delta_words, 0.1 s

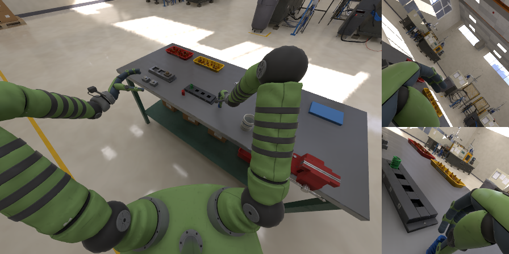R 220 656 701, 0 95 31, -1 -31 95, 39, tips 15 15 146, 23 68 144, 6 68 144. L -252 371 556, 94 -2 33, 33 10 -94, 118, tips 15 27 141, 23 -110 144, 6 -110 144. Camera 702, 0 81 59, 100 0 0

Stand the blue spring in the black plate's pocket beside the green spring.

R right 0 close 20t500509500i500488500m500491500 L right 0 tipaway 0
